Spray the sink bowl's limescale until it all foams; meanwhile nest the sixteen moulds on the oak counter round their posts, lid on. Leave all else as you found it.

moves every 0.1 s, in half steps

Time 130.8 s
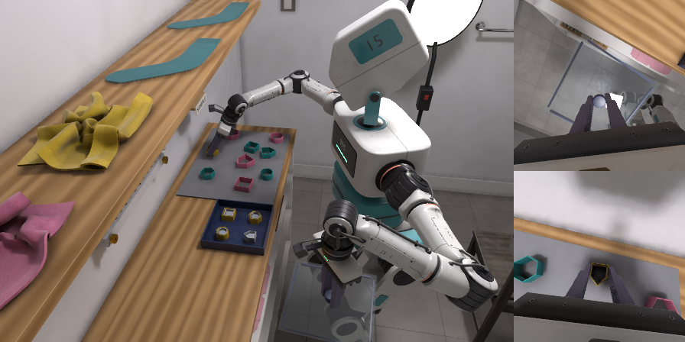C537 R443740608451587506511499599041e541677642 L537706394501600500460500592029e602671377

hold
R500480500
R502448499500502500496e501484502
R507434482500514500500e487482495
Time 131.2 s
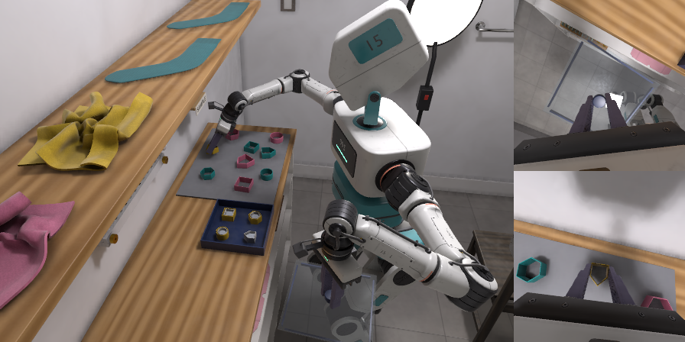C537 R443735608451587506511500599041e541676642 L537706394501600500460500592029e602671377

R516448456498536501500e464486481
R521470437500552500500e441490464
R525484431500556500500e430488451
R527496430500558500500e423492441
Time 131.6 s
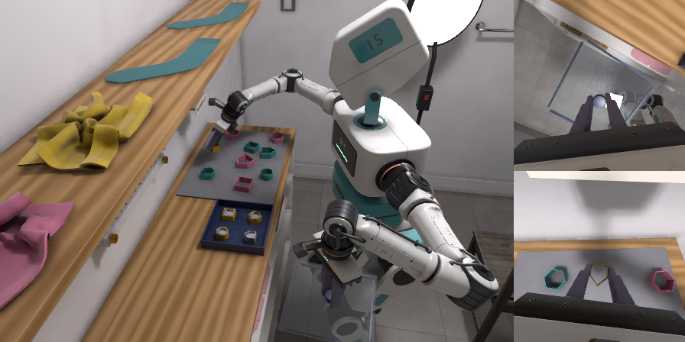C537 R447727596455587522543500590041e530673635 L537706394501600500460500592029e602671377

R527500430500558500500
R528500427499556498500
R529500429497556499500
R531502429498556501500e441480416
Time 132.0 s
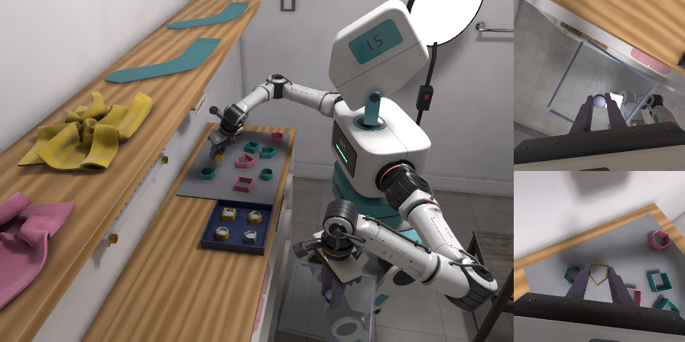C537 R453727581468587538577500564041e514673619 L537706394501600500460500592029e602671377

R530502427500556500500e447460410 Le500500500
R530498427500558500500e456450406
R532500426500558500500e463456403
R532502426500556500500e475456404
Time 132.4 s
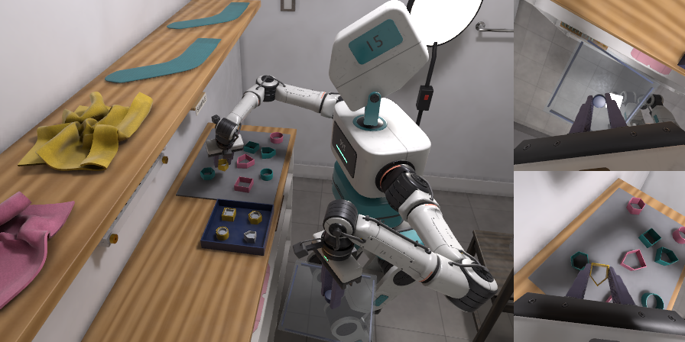C537 R460727565488586549597500525041e504664598 L537706394501600500460500592029e602672377

R531500424498556501500e482460406
R530500422498556501500e491462406
R530500422498556501500e495470406
R530500422498556501500e501478410
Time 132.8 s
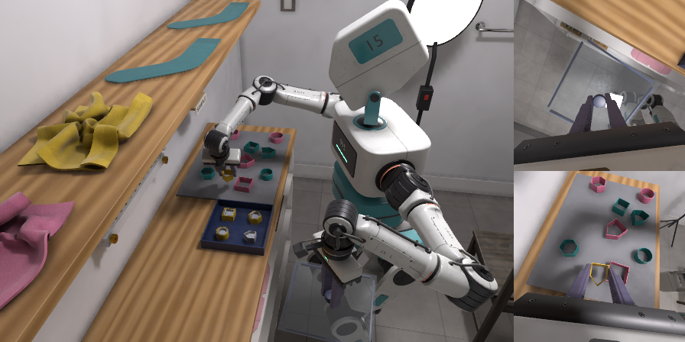C537 R467727548509586550599500483041e502656577 L537706394501600500460500592029e602671377

R529500420498556501500e501498419
R531500420498556501500
R531500420500556500500
R529500420500556500500
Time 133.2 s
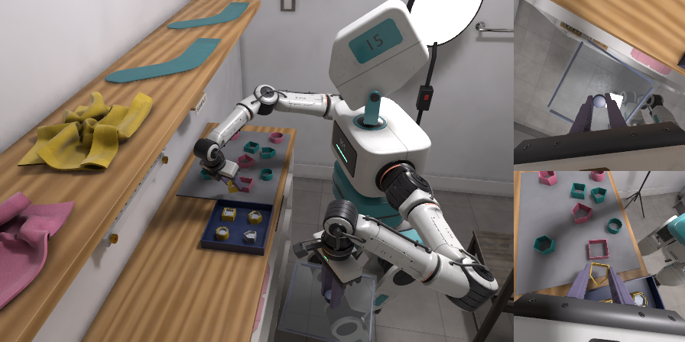C537 R474727530528587541582500443041e502658560 L537706394501600500460500592029e602671377

R531500418500556500500
R529502419500556500500
R528502417500556500500
R527500415500556500500
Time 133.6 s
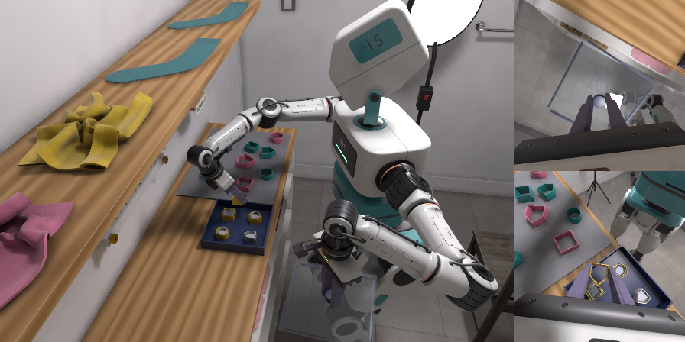C537 R480727512543587526551500414041e504664548 L537706394501600500460500592029e602671377

R525500416500556500500
R525502416498556501500
R523502416498556501500
R521506422500552500500
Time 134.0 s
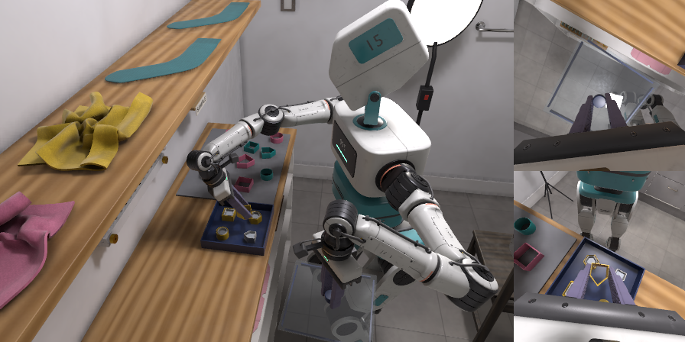C537 R486727494549587506512500401041e506666543 L537706394501600500460500592029e602671377

R518514429500546500500
R515518444500538500500
R510514461498528501500
R506508478498516501500
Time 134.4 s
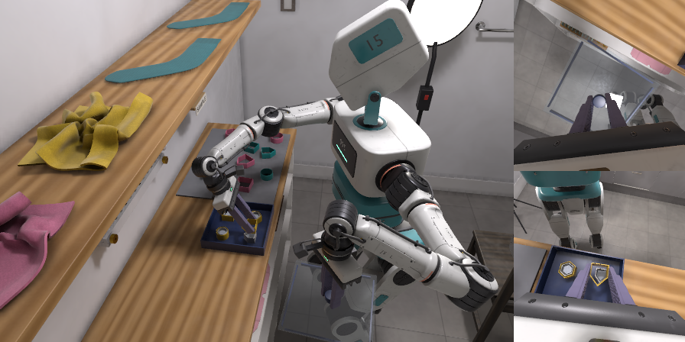C537 R489730481549587492483500401041e505667544 L537706394501600500460500592029e602671377

R501502491
hold
R500500500500500500500
hold
hold
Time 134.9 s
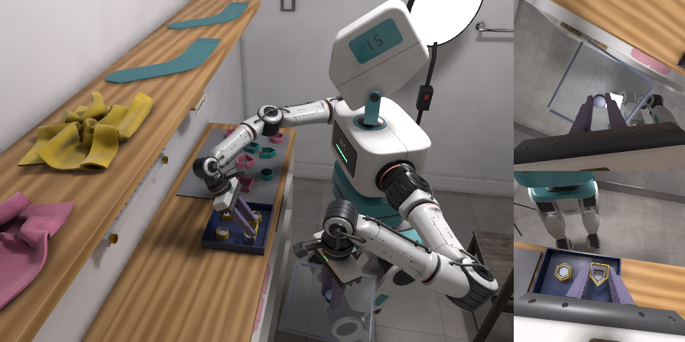C537 R490731480549587490480500402041e505667544 L537706394501600500460500592029e602671377

R497516499
R497530499
R499536498
R500532500
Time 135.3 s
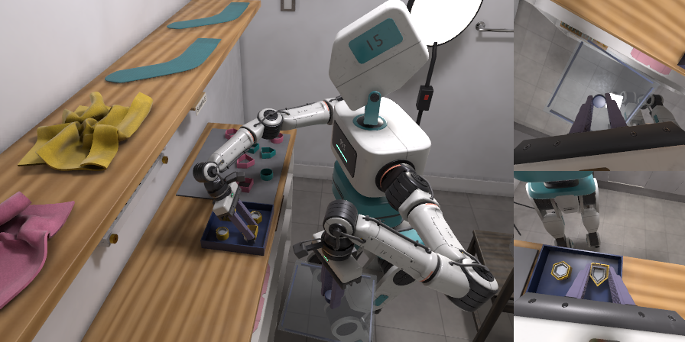C537 R489736480549587490480500402041e505671543 L537706394501600500460500592029e602671377

R500530500
R498528501
R498516501
hold
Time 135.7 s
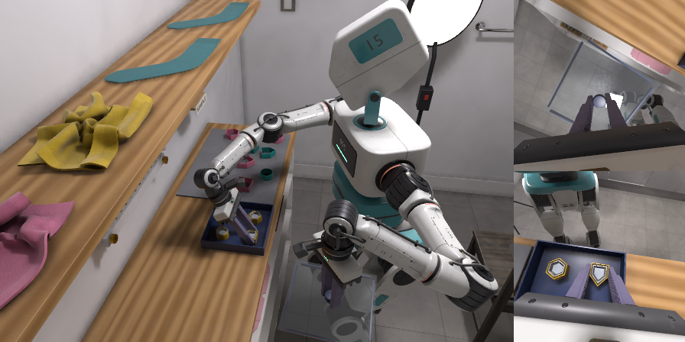C537 R489741480549587490480500402041e505673543 L537706394501600500460500592029e602671377

hold
R500502500500500500517
hold
hold
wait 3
